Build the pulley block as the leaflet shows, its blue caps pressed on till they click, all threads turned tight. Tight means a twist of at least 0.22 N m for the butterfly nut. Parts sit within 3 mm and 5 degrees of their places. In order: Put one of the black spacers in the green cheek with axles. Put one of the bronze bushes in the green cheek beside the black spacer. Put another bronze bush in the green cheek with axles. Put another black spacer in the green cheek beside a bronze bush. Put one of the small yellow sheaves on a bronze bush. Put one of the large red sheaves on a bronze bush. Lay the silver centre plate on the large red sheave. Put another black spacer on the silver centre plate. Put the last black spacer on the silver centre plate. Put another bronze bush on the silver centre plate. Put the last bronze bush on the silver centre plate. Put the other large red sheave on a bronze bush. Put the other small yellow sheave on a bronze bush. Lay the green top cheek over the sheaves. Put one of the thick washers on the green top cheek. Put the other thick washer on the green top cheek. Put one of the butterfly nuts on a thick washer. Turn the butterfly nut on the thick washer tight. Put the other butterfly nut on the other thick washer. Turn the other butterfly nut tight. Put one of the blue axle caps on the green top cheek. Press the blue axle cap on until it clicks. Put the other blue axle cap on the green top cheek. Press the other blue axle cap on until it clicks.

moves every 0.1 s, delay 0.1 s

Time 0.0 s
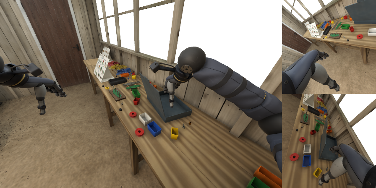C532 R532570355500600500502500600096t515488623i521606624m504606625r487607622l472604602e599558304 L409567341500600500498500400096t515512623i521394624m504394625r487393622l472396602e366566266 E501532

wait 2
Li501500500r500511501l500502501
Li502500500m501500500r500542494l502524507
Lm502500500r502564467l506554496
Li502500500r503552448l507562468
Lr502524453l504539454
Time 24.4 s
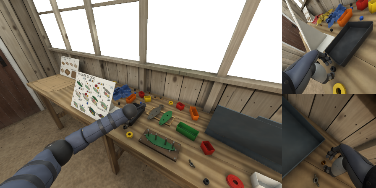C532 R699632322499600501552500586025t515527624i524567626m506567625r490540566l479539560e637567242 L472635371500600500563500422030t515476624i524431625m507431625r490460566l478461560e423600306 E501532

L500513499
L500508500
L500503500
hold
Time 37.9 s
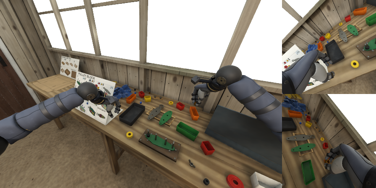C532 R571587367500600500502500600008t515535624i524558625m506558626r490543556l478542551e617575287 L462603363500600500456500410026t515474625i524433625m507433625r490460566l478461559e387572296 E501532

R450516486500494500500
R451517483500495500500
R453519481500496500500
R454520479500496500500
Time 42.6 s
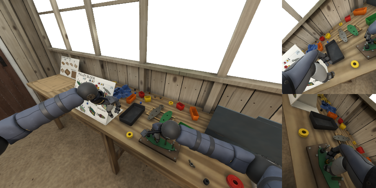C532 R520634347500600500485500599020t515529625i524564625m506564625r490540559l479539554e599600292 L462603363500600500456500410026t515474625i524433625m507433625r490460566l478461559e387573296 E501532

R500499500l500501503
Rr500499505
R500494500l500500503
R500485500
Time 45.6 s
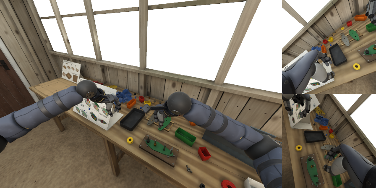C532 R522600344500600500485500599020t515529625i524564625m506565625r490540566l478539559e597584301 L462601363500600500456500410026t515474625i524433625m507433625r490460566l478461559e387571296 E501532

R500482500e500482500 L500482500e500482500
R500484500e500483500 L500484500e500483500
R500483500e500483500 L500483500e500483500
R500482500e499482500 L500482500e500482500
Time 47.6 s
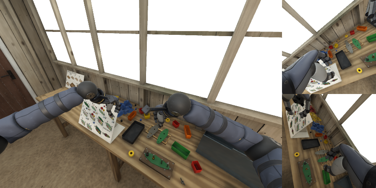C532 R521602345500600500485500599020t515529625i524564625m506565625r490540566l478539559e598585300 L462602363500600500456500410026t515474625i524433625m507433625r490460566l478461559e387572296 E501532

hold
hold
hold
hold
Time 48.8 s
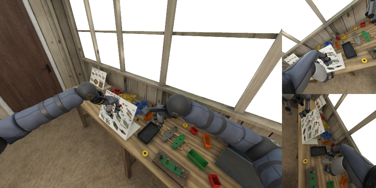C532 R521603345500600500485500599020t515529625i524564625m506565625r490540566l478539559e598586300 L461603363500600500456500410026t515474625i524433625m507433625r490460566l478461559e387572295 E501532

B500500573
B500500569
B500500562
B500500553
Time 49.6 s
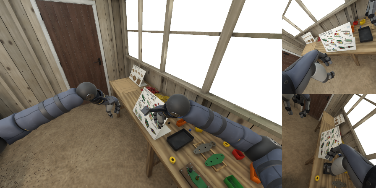C532 R521602345500600500485500599020t515529625i524564625m506565625r490540566l478539559e598586300 L462603363501600500456500410026t515474625i524433625m507433625r490460566l478461559e388572296 E501532

B511500499
B521500499
R499502504499500500500 B530500500
B538500500
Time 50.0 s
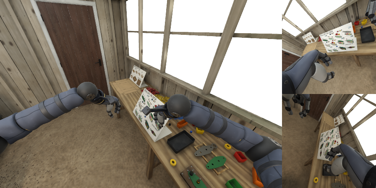C531 R522602345500600501485499599020t515529625i524564625m506565625r490540566l478539559e597586300 L462602364500600500456501410026t515474625i524433625m507433625r490460566l478461559e387572296 E501532

B546500500
B553500500
B558500500
R501500501 B561500500
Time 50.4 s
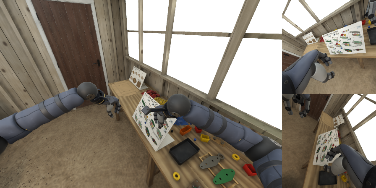C532 R522602345500600500485500599020t515529625i524564625m506565625r490540566l478539559e598586297 L462602363500600500456500410026t515474625i524433625m507433625r490460566l478461559e387572293 E501532

B564500500
B566500500
B566500500
B563500500
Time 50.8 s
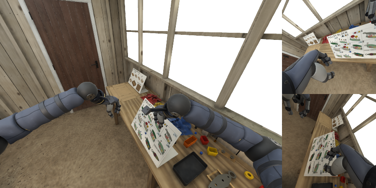C532 R522603344500600500485500599020t515529625i524564625m506565625r490540566l478539559e598586300 L462603363500600500456500410026t515474625i524433625m507433625r490460566l478461559e387572295 E501532

B560500500
B556500500
B551500501
B544500501
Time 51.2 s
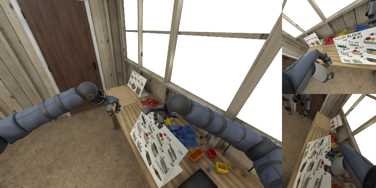C532 R522603344500600500485500599020t515529625i524564625m506565625r490540566l478539559e598585300 L462603363500600500456500410026t515474625i524433625m507433625r490460566l478461559e387572295 E501532

B536500500
B527500500
B518500500
B509500500
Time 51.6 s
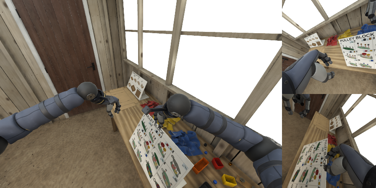C532 R522603344500600499485500599020t515529625i524564625m506565625r490540566l478539559e598585298 L462603363500600500456500410026t515474625i524433625m507433625r490460566l478461559e387572293 E501532

B502500498
B500500492
B500500485
B500500478
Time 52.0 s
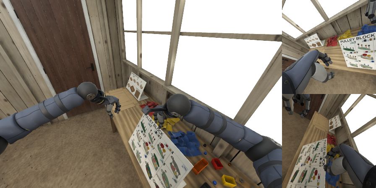C532 R522602345500600500485500599020t515529625i524564625m506565625r490540566l478539559e598586301 L462602364500600500456500410026t515474625i524433625m507433625r490460566l478461559e387572296 E501532

R502501502 L502501502 B500500471
B500500465
L502500500 B500500459
B500500453
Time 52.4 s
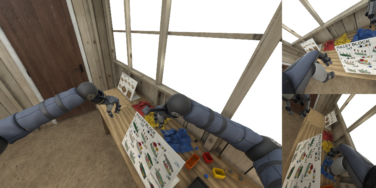C532 R522603344500600500485500599020t515529625i524564625m506565625r490540566l478539559e597585301 L462603363500600500456500410026t515474625i524433625m507433625r490460566l478461559e386572293 E501532

B500500447
R501500499 B500500442
B500500437
R502500500 B500500432
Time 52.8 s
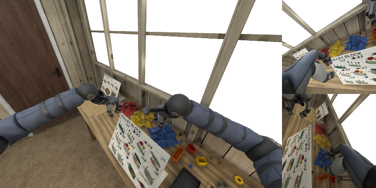C532 R522602344500600500485500599020t515529625i524564625m506565625r490540566l478539559e596586302 L462603364500600500456500410026t515474625i524433625m507433625r490460566l478461559e386572293 E501532

L501499499 B500500428
L502499499 B500500425
B500500422
B500500419
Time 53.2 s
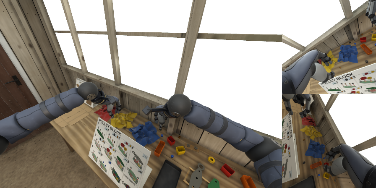C532 R522602344500600500485500599020t515529625i524564625m506565625r490540566l478539559e596586303 L463603364500600500456500410026t515474625i524433625m507433625r490460566l478461559e385572293 E501532

B500500417
B500500416
B500500415
B500500414
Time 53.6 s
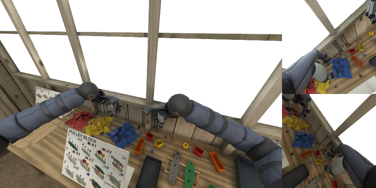C532 R522603344500600500485500599020t515529625i524564625m506565625r490540566l478539559e595586303 L463603363500600500456500410026t515474625i524433625m507433625r490460566l478461559e385572292 E501532

B500500414
B500500415
B500500417
B500500419
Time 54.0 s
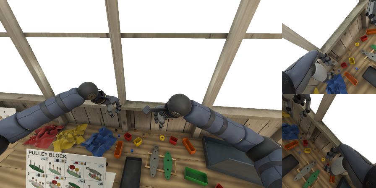C532 R522603344500600500485500599020t515529625i524564625m506565625r490540566l478539559e595586303 L463603364500600500456500410026t515474625i524433625m507433625r490460566l478461559e385572292 E501532

B500500421
B500500424
B500500428
B500500433
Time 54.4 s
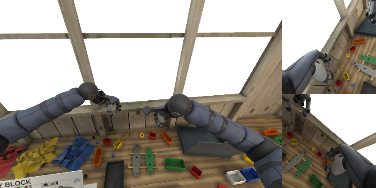C532 R522603344500600500485500599020t515529625i524564625m506565625r490540566l478539559e596586302 L462603364500600500456500410026t515474625i524433625m507433625r490460566l478461559e385572293 E501532

B500500437
B500500442
B500500447
R499500500 L499500499 B500500453
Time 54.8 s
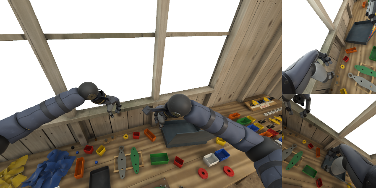C532 R522603344500600500485500599020t515529625i524564625m506565625r490540566l478539559e596586302 L462603364500600500456500410026t515474625i524433625m507433625r490460566l478461559e386572294 E501532

L498500499 B500500459
B500500466
B500500472
B500500478
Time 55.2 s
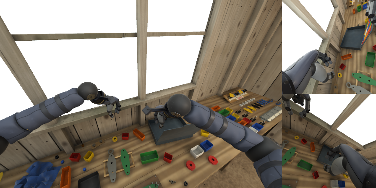C532 R522603344500600500485500599020t515529625i524564625m506565625r490540566l478539559e597586301 L462603363500600500456500410026t515474625i524433625m507433625r490460566l478461559e386572295 E501532

B500500485
R498500500 L499500500 B500500492
hold
hold
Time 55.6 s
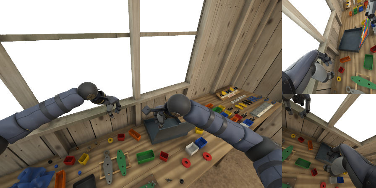C532 R521603345500600500485500599020t515529625i524564625m506565625r490540566l478539559e597586300 L462603363500600500456500410026t515474625i524433625m507433625r490460566l478461559e387572296 E501532

hold
hold
hold
E502501
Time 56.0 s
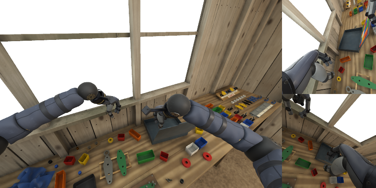C532 R522603345500600500485500599020t515529625i524564625m506565625r490540566l478539559e598586300 L462603363500600500456500410026t515474625i524433625m507433625r490460566l478461559e387572296 E501532

E516509
E543524
E577543
E609561
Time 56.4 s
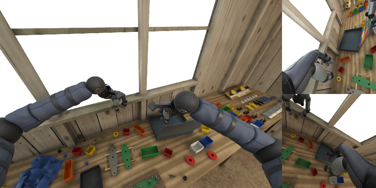C535 R533602342500600500495500600020t515529625i524564625m506565625r490540566l478539559e604585290 L475602367500600500447500415026t515474625i524433625m507433625r490460566l478461559e394571307 E507535

E631574
E642580
E638578
E622569
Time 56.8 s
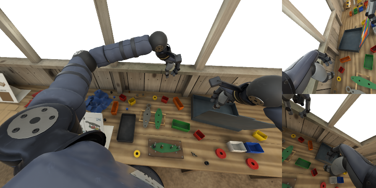C553 R586596311500600500548500588020t515529625i524564625m506565625r490540566l478539559e620579229 L550596362500600500411500455026t515474625i524433625m507433625r490460566l478461559e449565353 E538553

E594553
E559533
hold
hold
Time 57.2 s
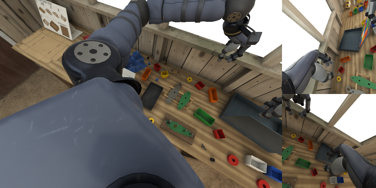C565 R609592275500600500578500563020t515529625i524564625m506565625r490540566l478539559e610575187 L595592336500600500400500493026t515474625i524433625m507433625r490460566l478461559e499562366 E561565

hold
hold
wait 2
L495507504500496500500
L489515509500491500500
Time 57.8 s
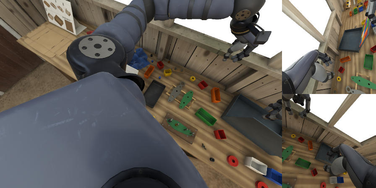C566 R610592272500600500579500561020t515529625i524564625m506565625r490540566l478539559e608575184 L598592333500600500400500495026t515474625i524433625m507433625r490460566l478461559e502562366 E562566

L482523515500487500500
L478529519500483500500
L476532520500481500500
L476532520500481500500
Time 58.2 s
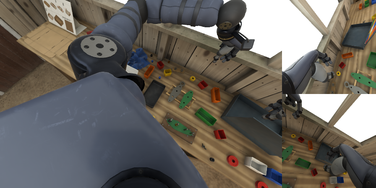C566 R610592272500600500579500561020t515529625i524564625m506565625r490540566l478539559e608575184 L591601339500600500403500477026t515474625i524433625m507433625r490460566l478461559e494565367 E562566

L477532520500482500500
L477532519500482500500
L476531519500481501500
L476531520500481501500
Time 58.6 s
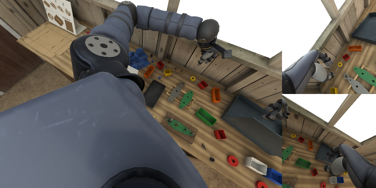C566 R610592272500600500579500561020t515529625i524564625m506565625r490540566l478539559e608575184 L580617349501600499415500448026t515474625i524433625m507433625r490460566l478461559e482570368 E562566

L475530521501481500500
L475528520501482500500e483502500
L474526519500482500500
L474525519500481500500
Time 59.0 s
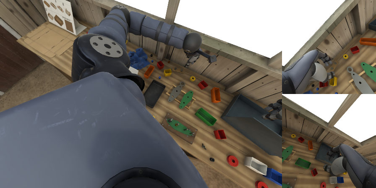C566 R610592272500600500579500561020t515529625i524564625m506565625r490540566l478539559e608575184 L570628357500600500430500429026t515474625i524433625m507433625r490460566l478461559e477572368 E562566

L473525519500481501500
L473524519500481501500
L473523520500481500500
L472522519501482500500
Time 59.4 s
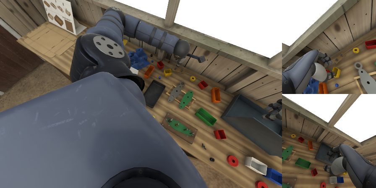C566 R610592272500600500579500561020t515529625i524564625m506565625r490540566l478539559e608575184 L559639365500600500453500412026t515474625i524433625m507433625r490460566l478461559e471574367 E562566

L472521519500482500500
L471520519500481500500
L471519519500481500500
L470518519500482501500
